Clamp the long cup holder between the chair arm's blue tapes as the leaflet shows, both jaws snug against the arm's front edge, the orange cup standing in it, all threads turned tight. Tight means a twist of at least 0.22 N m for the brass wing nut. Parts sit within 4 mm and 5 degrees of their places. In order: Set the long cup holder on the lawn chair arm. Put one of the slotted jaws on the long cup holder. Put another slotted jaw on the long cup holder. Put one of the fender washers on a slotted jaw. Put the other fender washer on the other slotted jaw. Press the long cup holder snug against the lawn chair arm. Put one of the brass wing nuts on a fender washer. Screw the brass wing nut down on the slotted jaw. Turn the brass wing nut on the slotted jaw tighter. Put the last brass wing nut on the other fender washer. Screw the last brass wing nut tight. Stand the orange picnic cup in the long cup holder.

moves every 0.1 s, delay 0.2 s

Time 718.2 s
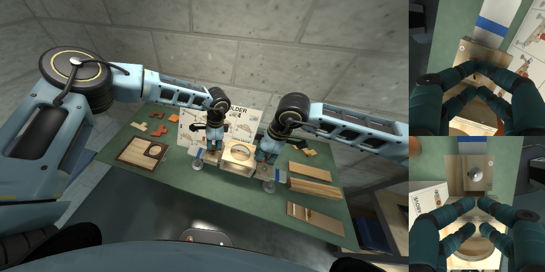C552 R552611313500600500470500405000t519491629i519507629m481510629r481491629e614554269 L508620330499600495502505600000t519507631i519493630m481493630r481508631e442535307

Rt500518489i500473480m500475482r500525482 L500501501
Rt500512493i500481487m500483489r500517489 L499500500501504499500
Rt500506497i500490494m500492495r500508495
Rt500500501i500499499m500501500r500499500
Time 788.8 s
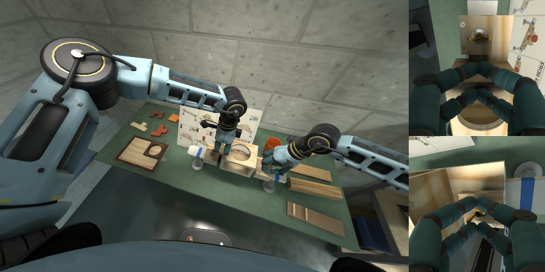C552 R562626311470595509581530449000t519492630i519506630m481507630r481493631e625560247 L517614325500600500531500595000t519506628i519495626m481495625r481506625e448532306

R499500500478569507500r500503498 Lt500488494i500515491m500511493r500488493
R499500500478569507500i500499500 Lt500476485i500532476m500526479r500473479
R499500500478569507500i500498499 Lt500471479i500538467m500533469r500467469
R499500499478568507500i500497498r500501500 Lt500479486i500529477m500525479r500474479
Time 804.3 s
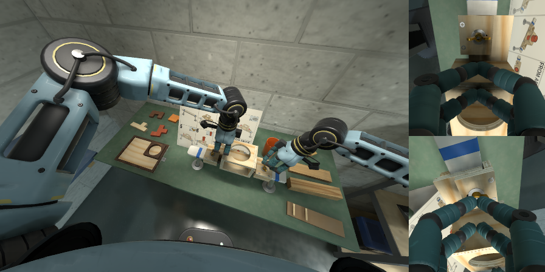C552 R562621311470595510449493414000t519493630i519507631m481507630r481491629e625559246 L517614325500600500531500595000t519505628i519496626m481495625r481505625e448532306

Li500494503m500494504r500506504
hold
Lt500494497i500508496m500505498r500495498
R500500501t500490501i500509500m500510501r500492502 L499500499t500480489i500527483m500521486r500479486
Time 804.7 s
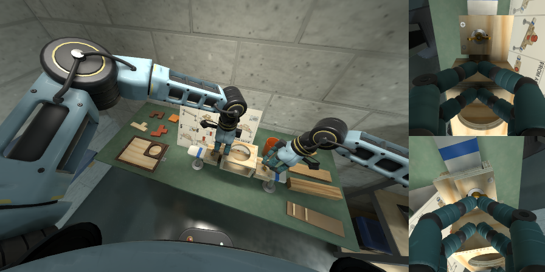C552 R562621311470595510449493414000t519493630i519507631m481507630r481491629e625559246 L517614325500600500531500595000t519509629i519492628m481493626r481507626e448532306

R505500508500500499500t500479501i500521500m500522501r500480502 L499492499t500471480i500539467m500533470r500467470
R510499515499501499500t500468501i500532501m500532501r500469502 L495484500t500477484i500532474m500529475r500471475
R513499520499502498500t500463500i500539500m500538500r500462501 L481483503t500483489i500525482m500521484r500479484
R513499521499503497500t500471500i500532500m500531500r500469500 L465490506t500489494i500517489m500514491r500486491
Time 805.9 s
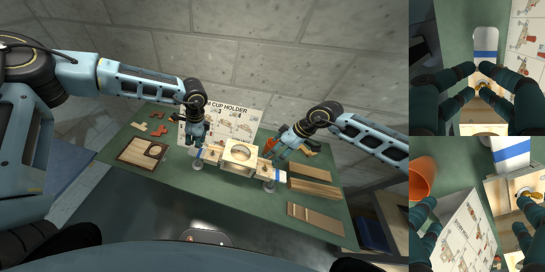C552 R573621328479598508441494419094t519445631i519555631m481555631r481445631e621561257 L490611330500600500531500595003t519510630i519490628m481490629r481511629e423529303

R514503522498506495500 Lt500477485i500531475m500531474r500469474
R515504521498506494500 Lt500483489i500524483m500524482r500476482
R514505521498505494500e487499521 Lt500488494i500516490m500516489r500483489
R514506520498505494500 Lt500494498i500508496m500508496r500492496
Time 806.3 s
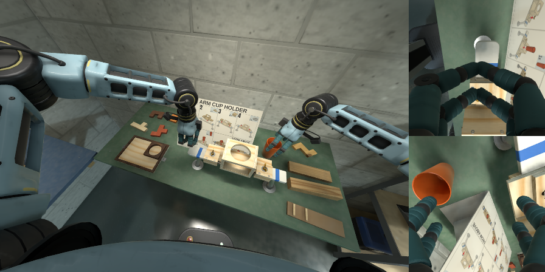C552 R579622336486599506436495423094t519445631i519555631m481555631r481445631e618562263 L485612331500600500531500595000t519505627i519496625m481496626r481505626e419529302

R513508521499505495500 Lt500501501i500498501m500499501r500501501
R513510520499505495500 Lt500504502i500494503m500494503r500506503
R512512519499504495500
R511514517498504496500 Li500496502
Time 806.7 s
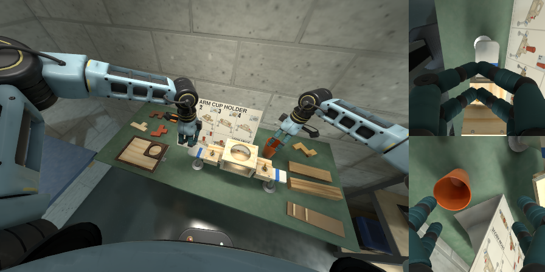C552 R584624344493600503431497428094t519445631i519555631m481555631r481445631e613562270 L485612331500600500531500595000t519507628i519495626m481494627r481506627e419529302

R509518515498503496500 Lt500487493i500517490m500518489r500483490
R507521512499503497500 Lt500475484i500533475m500534474r500466475
R505523507500502497500 Lt500473480i500537467m500538467r500462467
R502522503 Lt500480487i500528478m500528478r500471478
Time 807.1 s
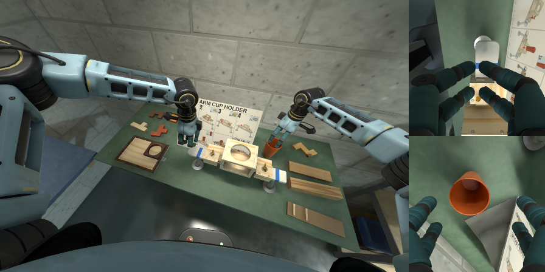C552 R589630351497600500427498431094t519445631i519555631m481555631r481445631e607564276 L485612331500600500531500595000t519508629i519493627m481492628r481508628e419529302

R501515500 Lt500486492i500520486m500521486r500479486
Lt500493496i500512493m500513493r500487493
Lt500499499i500503498m500504498r500496498
R499500498 Lt500505503i500494503m500494503r500506503
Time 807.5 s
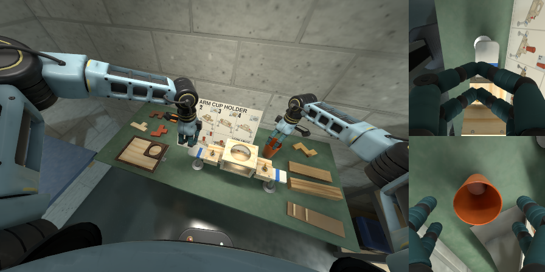C552 R590637353500600500426499433094t519445631i519555631m481555631r481445631e604567279 L485612331500600500531500595000t519505627i519496626m481495626r481505626e419529301

hold
hold
Lt500496499i500505499m500505498r500495498
Lt500482490i500524486m500524485r500476485
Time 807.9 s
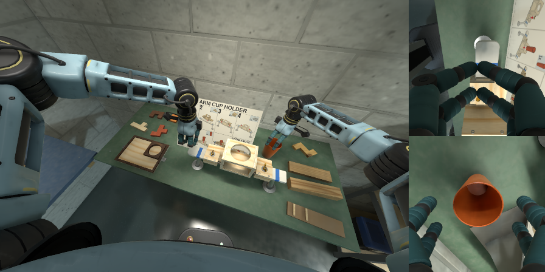C552 R590638353500600500426500433094t519445631i519555631m481555631r481445631e604567279 L485612331500600500531500595001t519509629i519492627m481492628r481509628e419529302

Lt500472481i500537470m500538470r500463470
Rt500503500i500497500m500496500r500503500 Lt500475481i500534470m500534470r500466470
R499502499t500505500i500496500m500495500r500505500 Lt500481487i500527479m500527479r500473479
R498506498i500496500m500495500 Lt500487492i500519487m500519487r500481487
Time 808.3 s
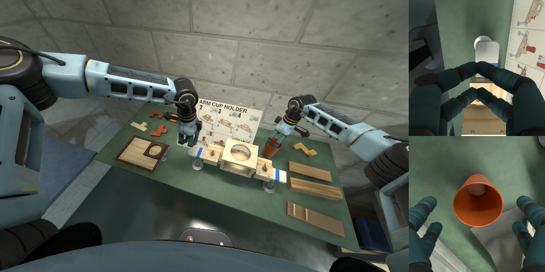C552 R590638353500600500426500433094t519445631i519555631m481555631r481445631e604567279 L485612331500600500531500595000t519505628i519496626m481496626r481505627e419529302

R498509498t500505500i500495500m500495500r500505500 Lt500493497i500511494m500511494r500489494
R498510498t500505500i500495500m500495500r500505500 Lt500499500i500502499m500502499r500498499
R499510498t500505500i500495500m500495500r500505500 Lt500504502i500494502m500494502r500506502
R499510498t500505500i500495500m500495500r500505500 Lt500504502i500494502m500494502
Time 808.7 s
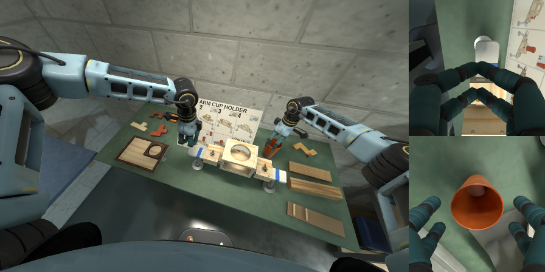C552 R590640353500600500426500433084t519451631i519550631m481549631r481450631e603568279 L485612331500600500531500595000t519506628i519495626m481495627r481506627e419529302

R499510498t500505500i500495500m500495500r500505500 Lr500504502
R499511498t500505500i500495500m500495500r500505500 Lt500491496i500512494m500512494r500488494
R499511499t500505500i500495500m500495500r500505500 Lt500478487i500530480m500530480r500470480
R499510499t500505500i500495500m500495500r500505500 Lt500471479i500539467m500539467r500461467
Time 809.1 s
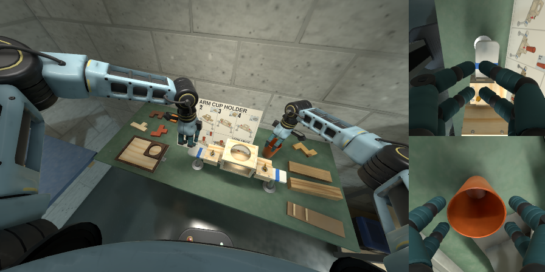C552 R590644353500600500426500433072t519457631i519545631m481544631r481456631e602569279 L485612331500600500531500595003t519510630i519490628m481490628r481511629e419529302

R499507499t500505500i500495500m500495500r500505500 Lt500478485i500531476m500530476r500469476
Rt500505500i500495500m500495500r500505500 Lt500484490i500523484m500523484r500476484
Rt500505500i500495500m500495500r500505500 Lt500490494i500515491m500515491r500484491
Rt499500500i500500499m500499500r500505500 Lt500496498i500506497m500506497r500493497
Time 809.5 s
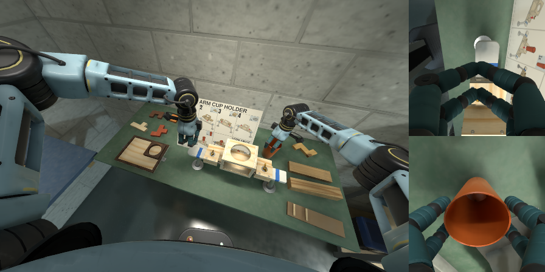C552 R590648353500600500426500433062t519462631i519540631m481539631r481461631e601571280 L485612331500600500531500595000t519505628i519496626m481496626r481505626e419529301

Rr500501500 Lt500502501i500497501m500497501r500503501
Rt500505500i500493500m500493500r500506500 Lt500504502i500493503m500494503r500506502
Rt500510499i500485499m500485499r500512498 Lr500505502
Rt500513498i500481498m500481497r500517497 Lt500499500i500500501m500502500r500498500
Rr500517497 Lt500485491i500521487m500522487r500478487
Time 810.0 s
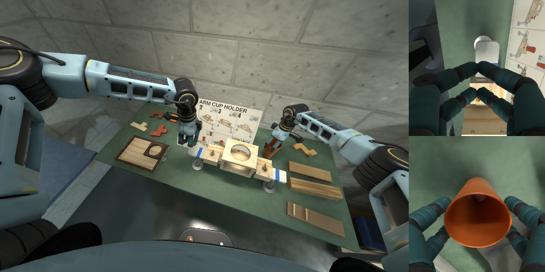C552 R590648353500600500426500432061t518463631i519539631m481538631r481464631e601571280 L485612331500600500531500595000t519508629i519493627m481493627r481508628e419529302

Rm500482497 Lt500473482i500536471m500536471r500463471
Lt500475482i500534470m500534470r500465470
Lt500482488i500526480m500527479r500473479
Lt500488493i500518488m500519487r500481487
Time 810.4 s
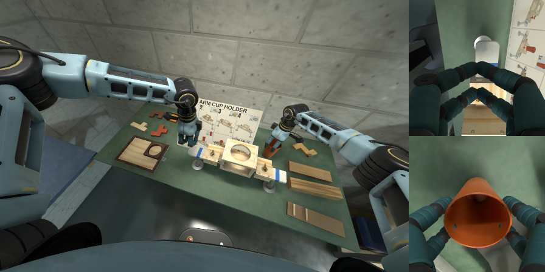C552 R590648353500600500426500433057t519464631i519537631m481537631r481465631e601571280 L485612331500600500531500595000t519506627i519495626m481495627r481506627e419529302

Lt500494497i500510494m500511493r500489493
R499498498 Lt500500501i500501499m500502499r500498499
Lt500505503i500494503m500494503r500506503
hold
R500499498 Lt500503501r500504502
Lt500491495i500512494m500512493r500488493
Lt500478487i500530480m500530479r500470479
Lt500471479i500539467m500539466r500461466
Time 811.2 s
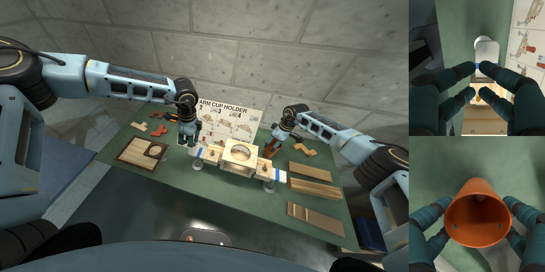C552 R590648353500600500426500432057t519464631i519537631m481537631r481465631e601571280 L485612331500600500531500595003t519510630i519490628m481490629r481510629e419529302

Lt500478485i500530476m500530476r500470476
Lt500484491i500522485m500522485r500477485
Lt500490495i500514491m500514491r500486491
Lt500496499i500505497m500506497r500494497
R499498499 Lt500503502i500496502m500496502r500504502
R499492499 Lt500504502i500494503m500494503r500506503
R499484499 Lm500495502
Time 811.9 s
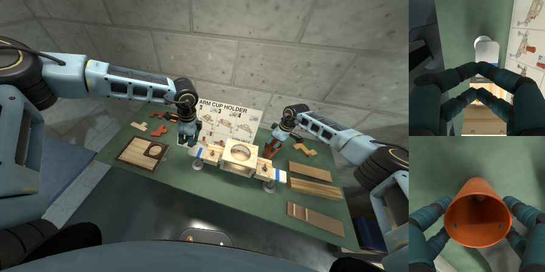C552 R590648353500600500426500433057t519464631i519537631m481537631r481465631e601571280 L485612331500600500531500595000t519506628i519495626m481494627r481506627e419529302

R499476498 Lt500498499i500502499m500502499r500498499
R499471498500498500500 Lt500484492i500522487m500523487r500478487
R499462499500495500500 Lt500473482i500537471m500537471r500463471
R499452499499491500500 Lt500474481i500535470m500535470r500465470
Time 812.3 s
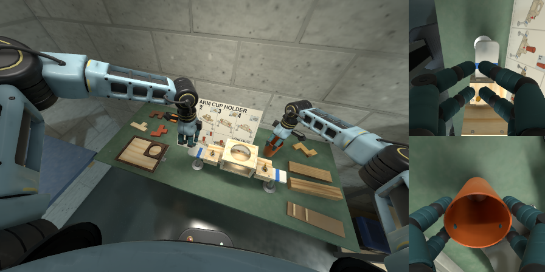C552 R590642353500600500426500432057t519464631i519537631m481537631r481465631e603569279 L485612331500600500531500595000t519508629i519492628m481491628r481509628e419529301

R498443498500488500500 Lt500481487i500527479m500527479r500473479
R497438497500485500500 Lt500487492i500519487m500519487r500481487
R494436495500483500500 Lt500493496i500511493m500511493r500489493
R490436494499481500500 Lt500499500i500502499m500502499r500498499
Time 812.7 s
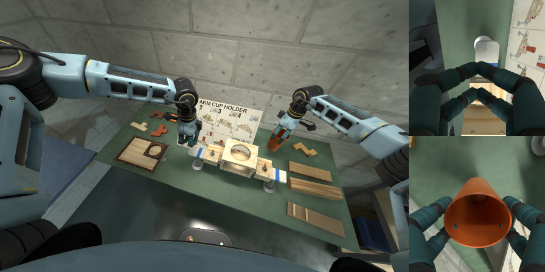C552 R589626353500600501434500425057t519464631i519537631m481537631r481465631e606563278 L485612331500600500531500595000t519505628i519496626m481495627r481505627e419529301

R484438490499480500500 Lt500504502i500494502m500494502r500506502
R478440487499479500500 Lt500504502
R471445482499478500500 Lr500504502
R464451479499478500500 Lt500491496i500512494m500512494r500488494
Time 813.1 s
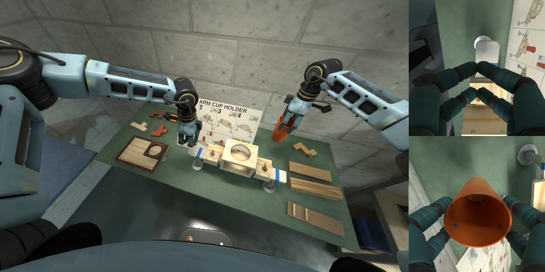C552 R586603350500600501453500412057t519465631i519537631m481537631r481465631e608555277 L485612331500600500531500595000t519508629i519493627m481493628r481508627e419529302

R458459475499478500500e497483502 Lt500478487i500530480m500530480r500470480
R452466472499478500500 Lt500471479i500538467m500539467r500461467
R448474469499479500500 Lt500478485i500531476m500531476r500469476
R446481468499479500500 Lt500484490i500523484m500523484r500477484
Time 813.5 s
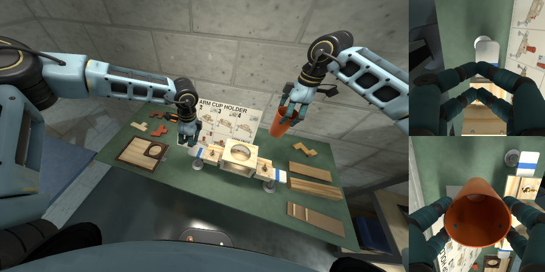C552 R573587343500600501478501402057t519465631i519537631m481537631r481465631e609549276 L485612331500600500531500595000t519505628i519496626m481495626r481505626e419529302

R445487467499480501500e490492509 Lt500490494i500515491m500515490r500485490
R444490467499482501500e488488510 Lt500496498i500506497m500506497r500493497
R444495467499484501500e486488511 Lt500502502i500497502m500497502r500503502
R446501467499486501500 Lt500504502i500494503m500494503r500506503
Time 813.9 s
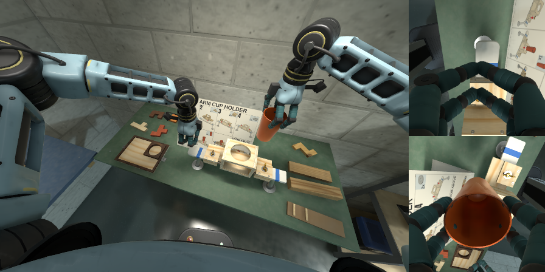C552 R555580332500600501503501400057t519465631i519537631m481537631r481465631e607545278 L485612331500600500531500595000t519506628i519496626m481495626r481506626e420530302

R457511474499489501500 Lm500495502r500505502
R472520482499493501500 L499499499t500499499i500500499m500502499r500498499
R486519491 Lt500485491i500520487m500522487r500478487
Lt500473482i500535472m500536471r500463471
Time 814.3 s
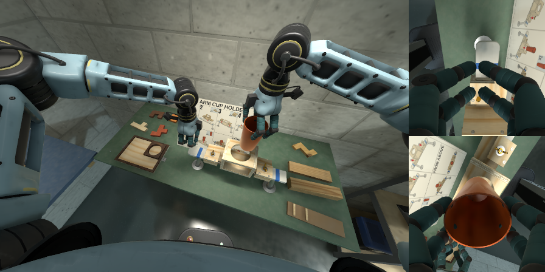C552 R538581322500600500519500402057t519465631i519537631m481537631r481465631e602542282 L485612331500600500531500595002t519510630i519491628m481490629r481510629e420529302

Lt500475482i500534471m500534470r500465470
Lt500482488i500526480m500527479r500473479
R499499498 Lt500487493i500518488m500519487r500481487
Lt500493497i500510495m500511494r500489494
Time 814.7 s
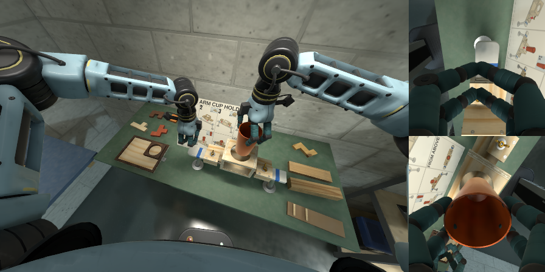C552 R536586321500600500521500402057t519465631i519537631m481537631r481465631e601544283 L485612331500600500531500595000t519505627i519496625m481495626r481505627e419529301

Lt500500501i500501500m500502499r500498499
Lt500505503i500493504m500494503r500506503
R500502499 Lt500504502i500494503r500506502
R499513499 Lm500496502
R498525500 Lt500487493i500517490m500517490r500483490
R498533500 Lt500475484i500534475m500534474r500466475
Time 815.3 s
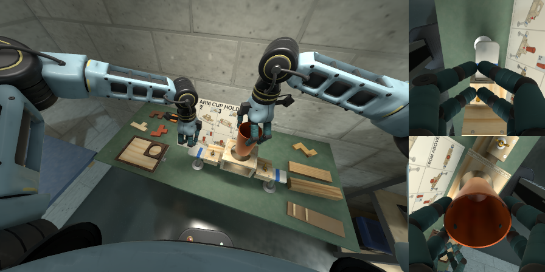C552 R536586321500600500521500402057t519465631i519537631m481537631r481465631e601544283 L485612331500600500531500595001t519509630i519492628m481491629r481509628e420529302

R498536500 Lt500471479i500538467m500538466r500462467
R499536499 Lt500477484i500531474m500531474r500469474
R499533499 Lt500483489i500524482m500524482r500476482
R500525498 Lt500489494i500516490m500517490r500484490
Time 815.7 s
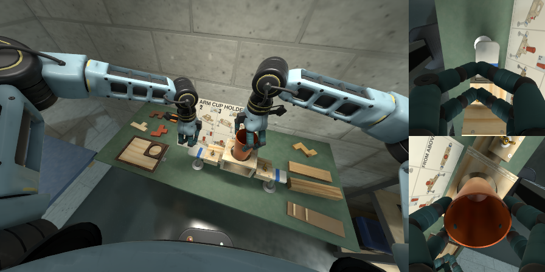C552 R535596321500600499521499402057t519465631i519537631m481537631r481465631e601549283 L485612331500600500531500595000t519505628i519496626m481495626r481505626e420529302

R500518498 Lt500495498i500508496m500508496r500492496
R500512498 Lt500501501i500499501m500499501r500501501
R500509499 Lt500504503i500494503m500494503r500506503
R500505499 Lt500504502
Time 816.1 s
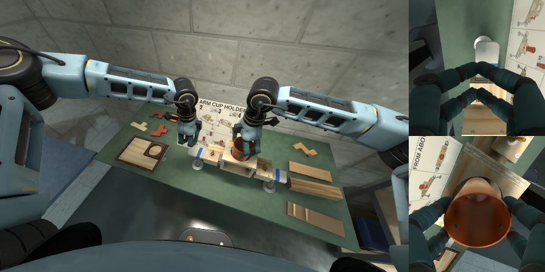C552 R535606321500600499521499402057t519465631i519537631m481537631r481465631e601553283 L485612331500600500531500595000t519506628i519496626m481495627r481506626e420529302

Lm500496501
Lt500487493i500517490m500518490r500483490
Ri499483498m499482497r499516498 Lt500475483i500533474m500534474r500466474
Ri499483498m499482497r499516498 Lt500471479i500538467m500538467r500462467
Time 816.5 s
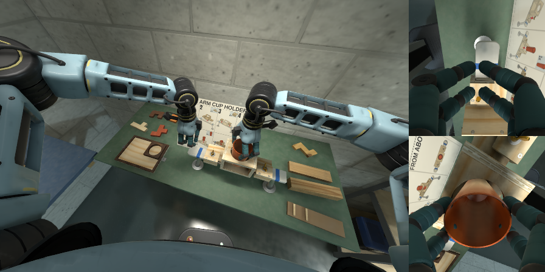C552 R535609321500600500521500402057t519465631i519537631m481537631r481465631e601554283 L485612331500600500531500595003t519510630i519491629m481490629r481510629e420529302

Ri499483498m499482497r499516498 Lt500479486i500529478m500528478r500471478
R500500499t500507499i499490499m499489498r499510498 Lt500486492i500521486m500521486r500479486
Rt500501500i500498500m500498500r500502500 Lt500492496i500513493m500513493r500487493
Rt500498500i500502500m500502500r500498500 Lt500498499i500504498m500504498r500496498
Rt500496500i500504500m500504500r500496500 Lt500504502i500494503m500494503r500506503
Rt500492500i500508500m500508500r500491500 Lt500504502
Rt500486500i500515500m500514500r500484500
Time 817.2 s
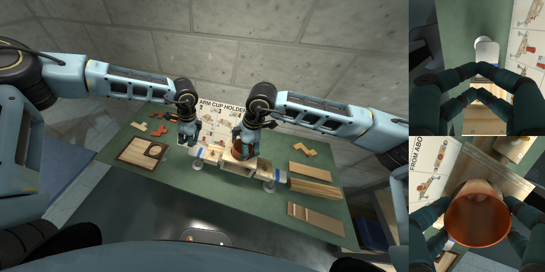C552 R535609321500600500521500402059t519463631i519539631m481538631r481464631e601554283 L485612331500600500531500595000t519506628i519495626m481495627r481506627e420529302

Rt500489500i500510500m500510500r500488500 Lt500491496i500512494m500512494r500488494
Rt500494500i500505500m500506500 Lt500478487i500529480m500530479r500470480
Lt500471479i500538467m500539466r500461466
Lt500478485i500531475m500531475r500469475
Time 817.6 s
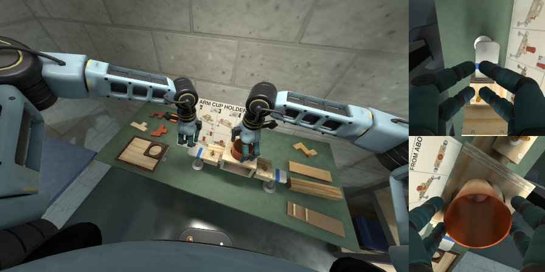C552 R535609321500600500521500402083t519451631i519550631m481549631r481452631e601554283 L485612331500600500531500595000t519508629i519492628m481492629r481509628e420529302

Lt500484490i500523484m500523483r500477483
Lt500490495i500515491m500515490r500485491
Lt500496498i500507496m500507496r500494496
Lt500502501i500497501m500497501r500503501
Lt500504502i500494502m500495502r500506502
Li500495502m500495502r500505502
Lt500499499i500502499m500504499r500496499
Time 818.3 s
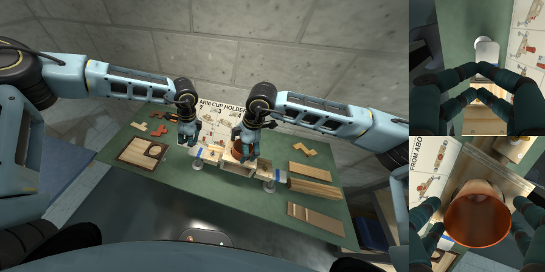C552 R535609321500600500521500402085t519450631i519551631m481550631r481450631e601554283 L485612331500600500531500595000t519507629i519494626m481493627r481507627e420529302

Lt500484491i500522487m500523486r500477487
Lt500473481i500536471m500537470r500463470
Lt500475482i500534470m500535469r500465469
Lt500481487i500527479m500528478r500472478
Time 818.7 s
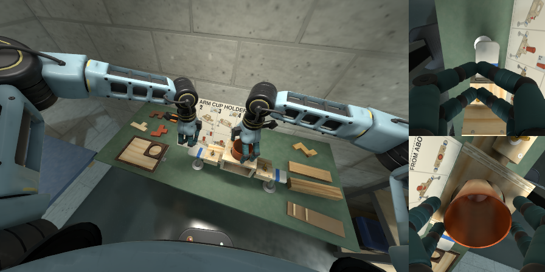C552 R535609321500600500521500402085t519450631i519551631m481550631r481450631e601554283 L485612331500600500531500595000t519506628i519495626m481495627r481505627e420529302

Lt500487492i500519487m500521485r500480486
Lt500493496i500511493m500513492r500488492
Lt500499500i500502499m500504498r500497498
Lt500504503i500493504m500494503r500506503
Li500494503
Lm500495502
Lt500487493i500517490m500517490r500483490
Lt500475483i500533475m500533474r500466474
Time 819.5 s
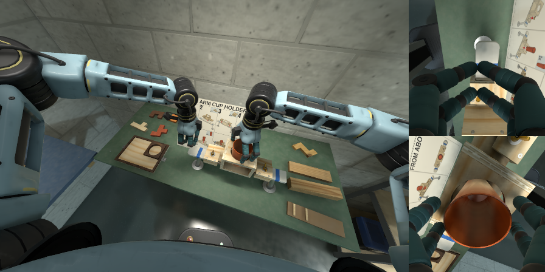C552 R535609321500600500521500402085t519450631i519551631m481550631r481450631e601554283 L485612331500600500531500595001t519509630i519492628m481492628r481509628e420529302

Lt500472480i500538468m500538467r500462467
Lt500480487i500528479m500528478r500471478
Lt500486492i500521487m500521486r500479486
Lt500492496i500512493m500513493r500487493
Lt500498499i500504498m500504498r500496498
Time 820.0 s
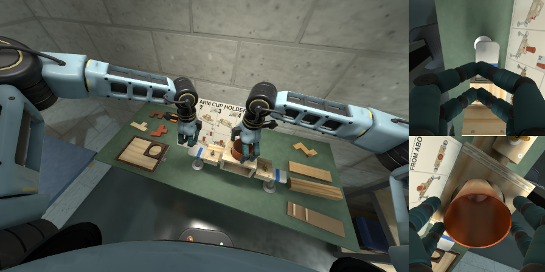C552 R535609321500600500521500402085t519450631i519551631m481550631r481450631e601554283 L485612331500600500531500595000t519506628i519495626m481495627r481506627e420529302

Lt500504502i500494503m500494503r500506503
Lt500504502
hold
Lt500494498i500508497m500508496r500492496
Lt500480489i500527483m500527482r500473482
R499495499 Lt500471479i500539467m500539466r500461466
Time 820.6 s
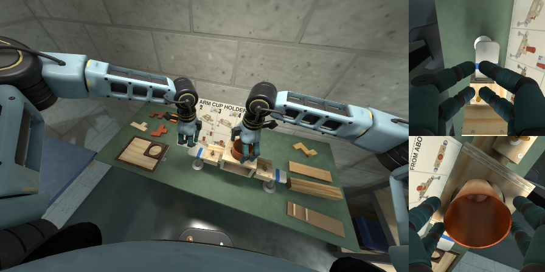C552 R535609321500600500521500402085t519450631i519551631m481550631r481450631e601554283 L485612331500600500531500595003t519510630i519491628m481490629r481510629e420529302

R499485499 Lt500475482i500534471m500533471r500466471
R503475499 Lt500481487i500527479m500526480r500473480
R511468501 Lt500487492i500519487m500519487r500481487
R522468503 Lt500493496i500511493m500511494r500489494
